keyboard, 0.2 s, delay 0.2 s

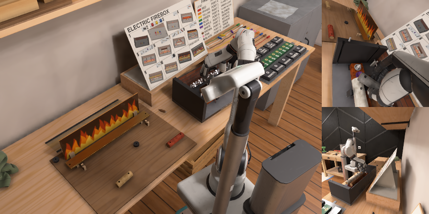R 282 1055 1342, 0 100 -1, -100 0 2, 22, tips 22 46 176, 34 89 177, 9 89 178, -14 60 80, -31 60 73. Base. Camera 1199, 0 68 73, 100 0 0

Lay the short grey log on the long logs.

> f4 x15
